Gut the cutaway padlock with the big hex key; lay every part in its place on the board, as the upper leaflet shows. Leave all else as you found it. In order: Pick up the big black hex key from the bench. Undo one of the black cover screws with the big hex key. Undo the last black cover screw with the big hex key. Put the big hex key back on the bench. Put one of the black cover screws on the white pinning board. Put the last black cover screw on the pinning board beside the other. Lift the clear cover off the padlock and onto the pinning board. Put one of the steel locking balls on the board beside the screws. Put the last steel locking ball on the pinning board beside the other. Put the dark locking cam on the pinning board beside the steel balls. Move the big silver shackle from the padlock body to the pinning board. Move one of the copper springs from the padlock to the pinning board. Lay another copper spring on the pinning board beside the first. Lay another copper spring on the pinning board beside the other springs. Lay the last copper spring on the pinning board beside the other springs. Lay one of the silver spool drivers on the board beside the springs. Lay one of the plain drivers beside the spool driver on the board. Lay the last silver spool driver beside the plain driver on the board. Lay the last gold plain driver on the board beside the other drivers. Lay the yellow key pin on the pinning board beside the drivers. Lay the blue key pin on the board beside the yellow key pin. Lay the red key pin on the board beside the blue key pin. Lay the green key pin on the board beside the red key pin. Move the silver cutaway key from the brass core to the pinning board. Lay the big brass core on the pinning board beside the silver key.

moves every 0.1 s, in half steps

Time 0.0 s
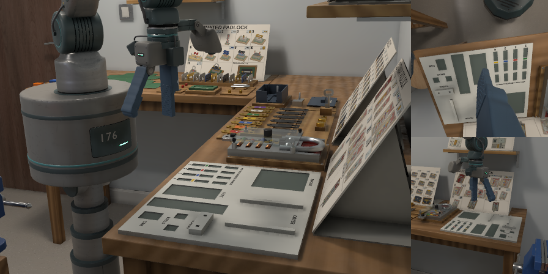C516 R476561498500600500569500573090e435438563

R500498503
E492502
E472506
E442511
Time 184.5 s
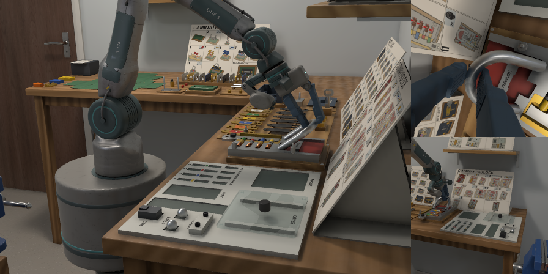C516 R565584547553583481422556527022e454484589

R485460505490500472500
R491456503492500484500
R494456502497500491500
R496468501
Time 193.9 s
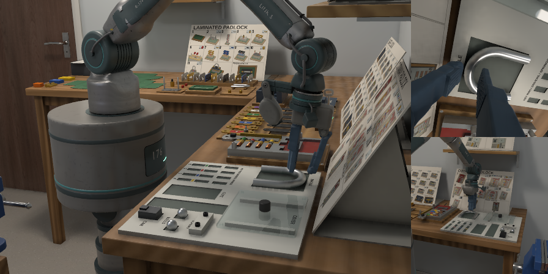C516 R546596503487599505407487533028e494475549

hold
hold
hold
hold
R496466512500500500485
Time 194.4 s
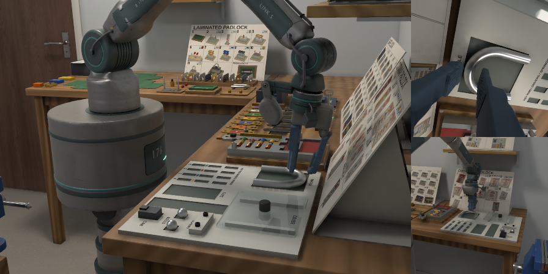C516 R546596503488599505407487533028e494474548

R491442529501500502500
R484454558501500504500
R477482582502500506500
R475494593502498506500
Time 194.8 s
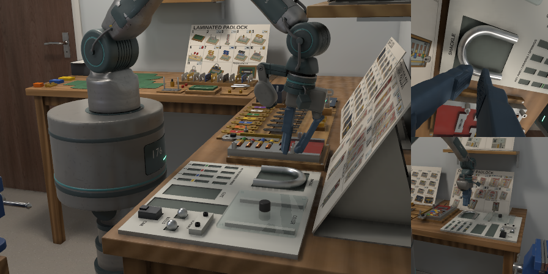C516 R543588514485599505407484533013e491466556

R475494593502498506500
R475494593502500506500
R474496593504500507500
R474498591504500507500
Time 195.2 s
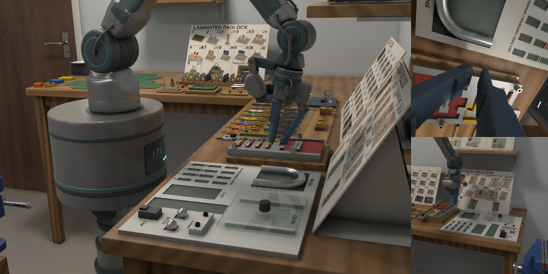C516 R538587534481598506407480532013e489459565

R475504584504500505500
R483518556501500504500
R492530526
R498524507
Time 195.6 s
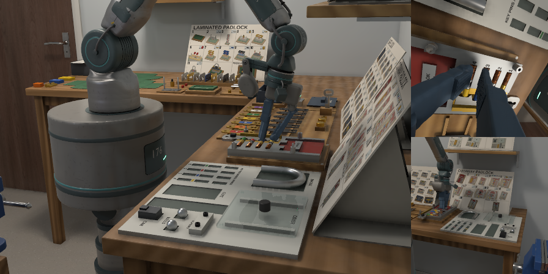C516 R534591547478597507408477532013e490458570

hold
hold
hold
hold
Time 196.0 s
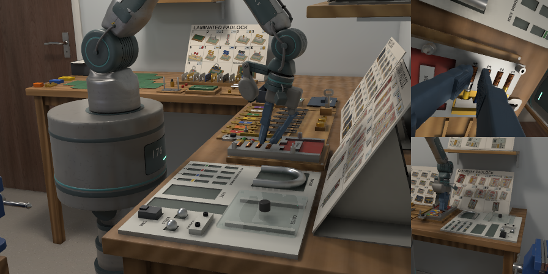C516 R535593547478597507408477532013e491458570

hold
hold
R497498499
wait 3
R499504503
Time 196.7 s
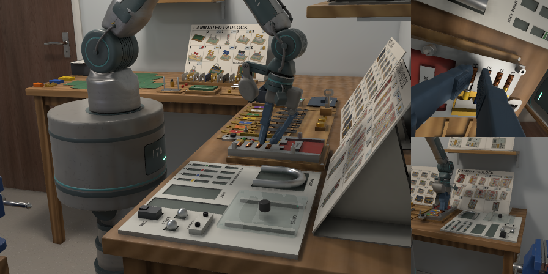C516 R534593547478597507408477532013e491458570

R496512501
R498512501
R500508500
R504502499
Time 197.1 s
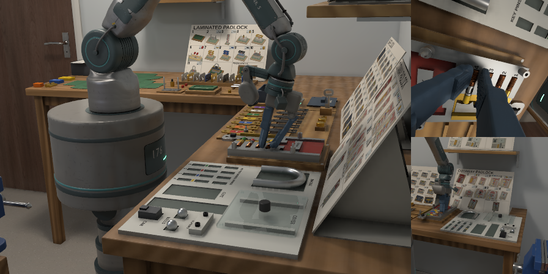C516 R535595547478597507408477532013e492460569

R508498497
hold
R503498501500500500500
hold
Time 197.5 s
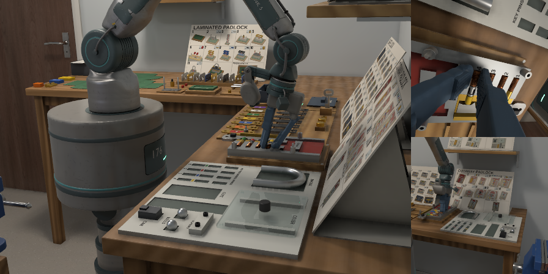C516 R535595546478597507408476532013e493461569

hold
R503496501
R503494501
R503492501
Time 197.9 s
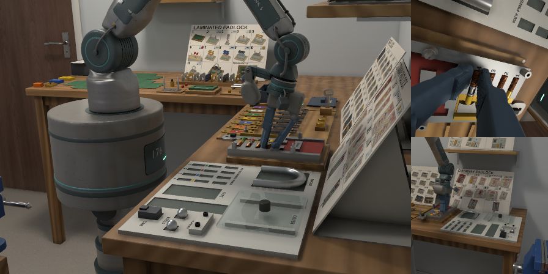C516 R535595546477597508408476532013e493461569

R503490501
R504490501
R504490499
R506492498
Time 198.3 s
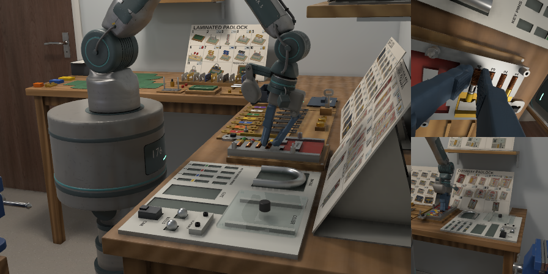C516 R536594546478597507408476532013e492460569

R508492497
R508494499499500498500
R508498499498500494500
R508500497495500485500
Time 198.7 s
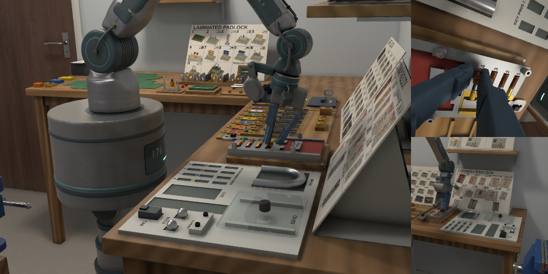C516 R538593545479598507408478532013e492460569

R508500497492500477500
R508500497492500475500
R508500497493500479500
R508500497496500487500
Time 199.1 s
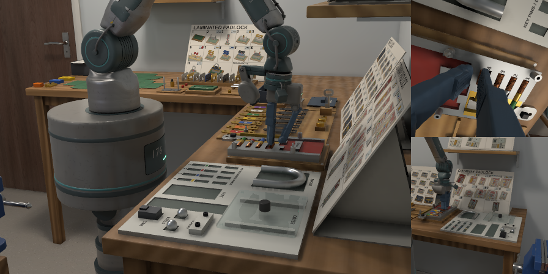C516 R540593545495600502406495532013e487455571

R506500498
hold
hold
hold
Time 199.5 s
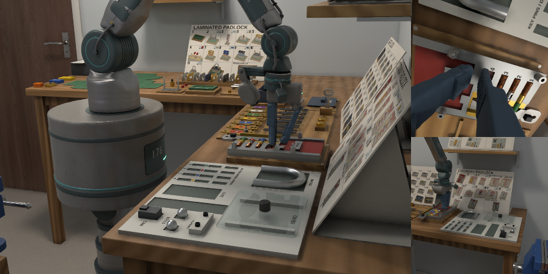C516 R541593544497600501405497532013e487455571

R498496501500500500523
R499492503500506500500
R498486507502536506500
R496484512506570511500
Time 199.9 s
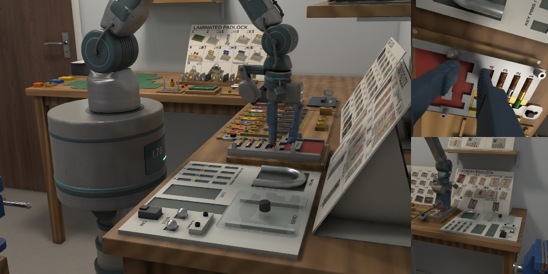C516 R541591545496600502410496543036e487455571

R495490513507594510500
R497496514507604507500
R497498514508608506500
R498498513511610502500
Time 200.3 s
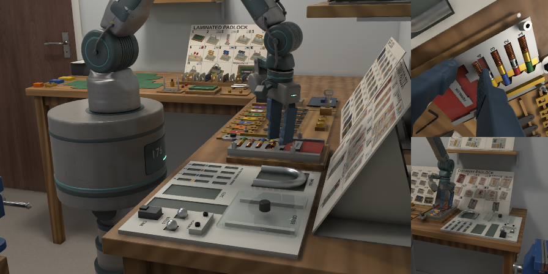C516 R541590548495599512465487593036e486455570

R501498513511610500500
R500498512510600500500
R500498508506562500500
R499498502502522500500
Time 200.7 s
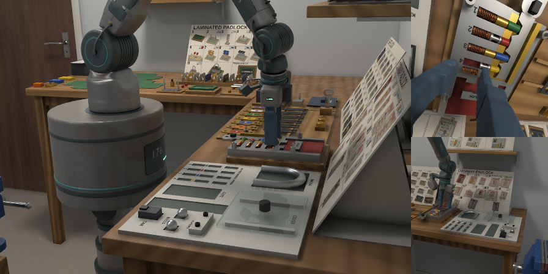C516 R541590550505598518531481593036e484454569

hold
hold
R499512504
R498522507
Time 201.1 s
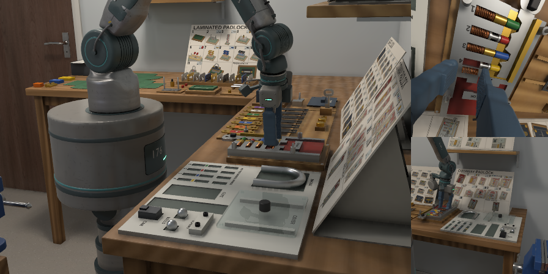C516 R541592550505598518533481593036e484454568

R498518505502500499500
R499504503
hold
hold
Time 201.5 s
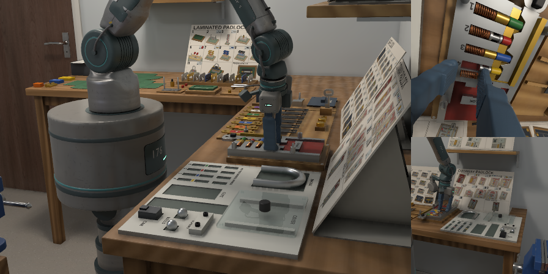C516 R541594550506598519533480592036e486456567

R498498501500500500486
hold
hold
hold
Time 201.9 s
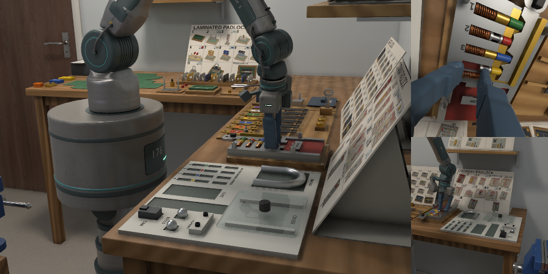C516 R541594550506598519533480592027e486456567

hold
R499498503499500498494
hold
hold
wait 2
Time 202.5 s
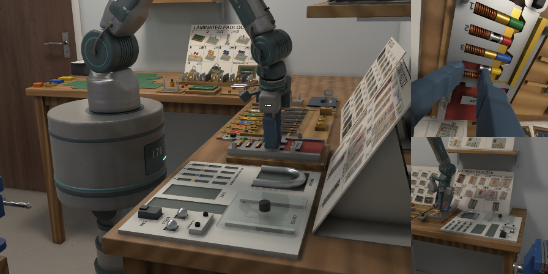C516 R541594550506598519533480592026e485455568

R498480501
R498466501
R498472501
hold
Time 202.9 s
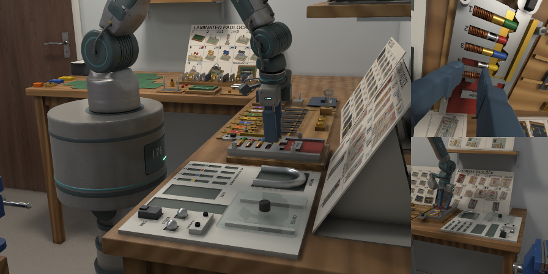C516 R541589550506598519533480592027e483453569

R499498503
hold
hold
hold
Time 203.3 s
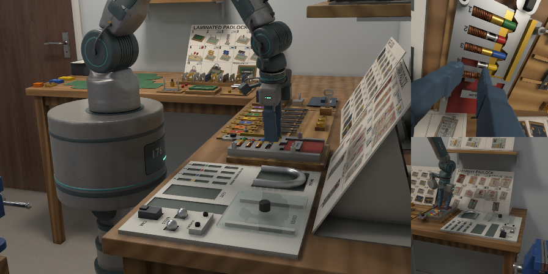C516 R541590550506598519533480592026e483453569

R467498465498464501500
R434498430496430501500
R421498415498418500500
R422500417496416500500
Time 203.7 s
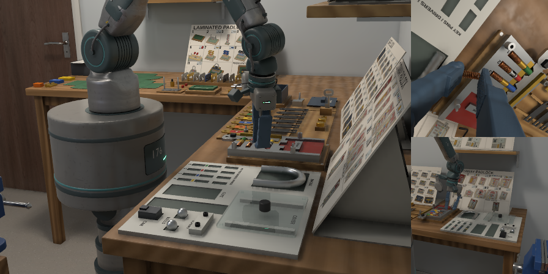C516 R528590536498598519484481597027e480454563

R423500417494416499500
R422498416496416501500
R422498417496416500500
R425500417496418500500
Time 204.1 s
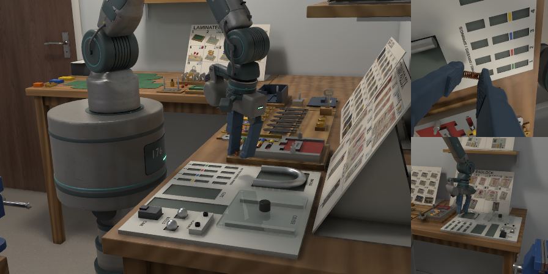C516 R512590518489599512430484569027e475454555

R428504421496418499500
R437512430496424498500
R457532456496452500500
R479548481
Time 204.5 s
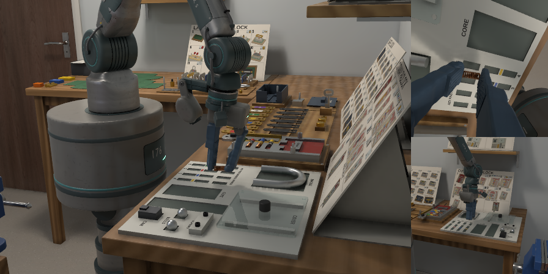C516 R500595505487599506407485533027e471456549

R494534496498496501500
R498510501
hold
hold
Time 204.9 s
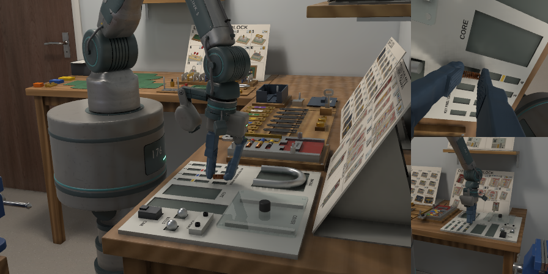C516 R500599505486599505406486532027e472458547

hold
hold
R499508503
R499518503
R499514503
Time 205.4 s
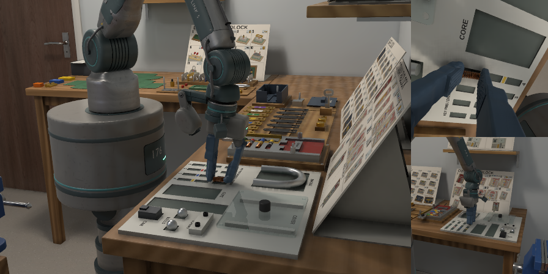C516 R500601505486599505406485532027e473460545

hold
R499498503498500501500
hold
hold
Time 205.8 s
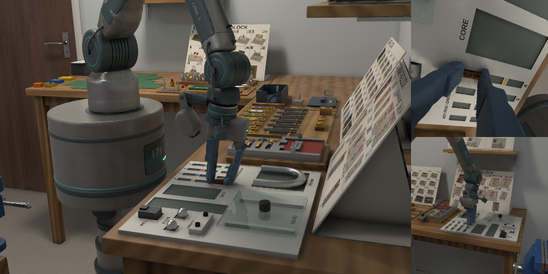C516 R500601505486599505406485532027e473460545

hold
hold
R499498503500500500515
R499498503500500500505
hold
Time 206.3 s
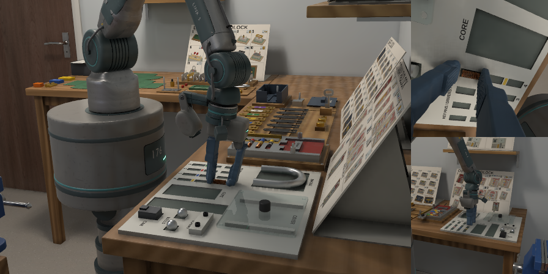C516 R500601505486599505407485532035e473460545

hold
hold
hold
R499490503
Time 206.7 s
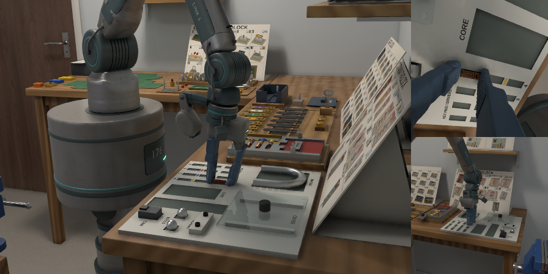C516 R500601505486599505407485532032e474460545

R497476503
R497474503
hold
hold
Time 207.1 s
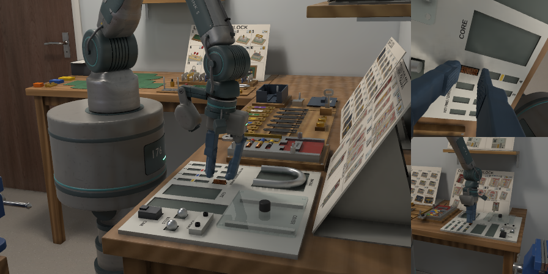C516 R500598505486599505407485532032e472458547

R501498502
hold
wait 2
R497496505
hold
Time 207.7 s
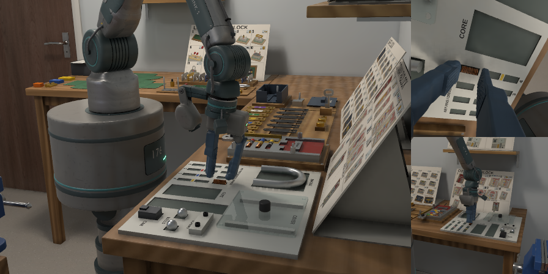C516 R500598505486599505407485532032e472458547

hold
hold
R503462509500500500481
R511430521
R530442553501500502500
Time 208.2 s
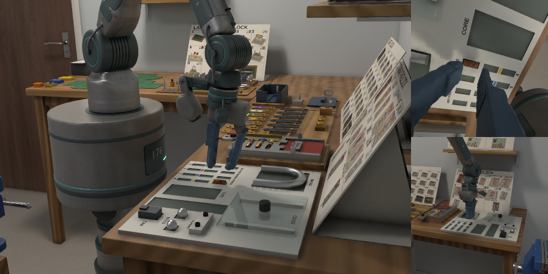C516 R501591507486599505407485532020e470454552

R548478581502500506500
R557496593502500506500
R557496595504500505500
R555496595504500505500
